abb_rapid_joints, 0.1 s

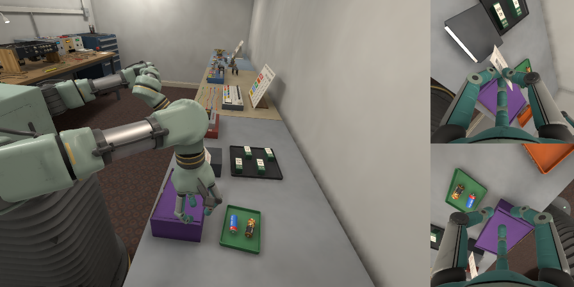R joints 111 18 -106 62 -106 105 11, 634 -140 172, 10 0 -99, -99 5 -10, 35, tips 0 -26 146, 22 13 146, -22 13 147. L joints 104 39 -90 115 -147 100 46, 587 161 183, 65 0 -76, 76 -1 65, 0, tips 0 8 146, 6 -4 146, -6 -4 146. Torso joints 249. Base. Camera 664 -475 576, 1 85 -53, 100 4 7
T_ROB_R: MoveAbsJ [110.7,17.8,-106.2,61.7,-105.6,105.0,11.2], vmax, fine, tool0;
T_ROB_R: g_MoveTo 35.1;
T_ROB_R: Set_thumb [0.0,-25.6,146.5];
T_ROB_R: Set_index [22.0,12.6,146.4];
T_ROB_R: Set_middle [-22.3,12.6,146.6];
T_ROB_L: MoveAbsJ [103.6,39.0,-90.4,115.0,-147.2,100.2,46.2], vmax, fine, tool0;
T_ROB_L: g_MoveTo 0.0;
T_ROB_L: Set_thumb [0.0,8.0,146.1];
T_ROB_L: Set_index [5.8,-3.7,145.7];
T_ROB_L: Set_middle [-5.5,-3.7,145.7];
Set_torso [249.3];
Set_base [0.0,0.0,0.0];

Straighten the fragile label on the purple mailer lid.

T_ROB_R: MoveAbsJ [110.8,17.9,-106.1,61.9,-105.6,104.9,11.3], vmax, fine, tool0;
T_ROB_R: g_MoveTo 35.6;
T_ROB_R: Set_thumb [0.0,-25.9,146.8];
T_ROB_R: Set_index [22.6,12.8,146.8];
T_ROB_R: Set_middle [-22.7,12.8,146.8];
T_ROB_L: MoveAbsJ [103.8,30.1,-90.0,108.2,-146.1,101.4,46.6], vmax, fine, tool0;
T_ROB_L: Set_thumb [0.0,-2.5,140.5];
T_ROB_L: Set_index [-6.3,3.6,138.0];
T_ROB_L: Set_middle [6.8,3.8,137.1];
Set_base [0.1,0.0,0.0];
